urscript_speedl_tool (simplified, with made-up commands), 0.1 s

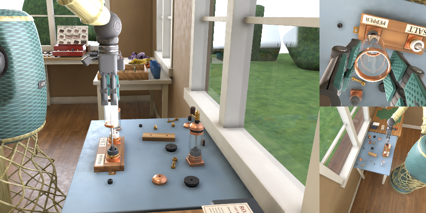R -162 260 926, 0 100 0, -3 0 100, 46. Base. Camera 1310, 0 30 95, 100 -1 0

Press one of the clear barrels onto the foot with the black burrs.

speedl(in_tool([0.006, -0.001, 0.196, 0.00, 0.00, 0.00]), a=5)
rq_move(171)
set_base([0.000, 0.000, 0.00])
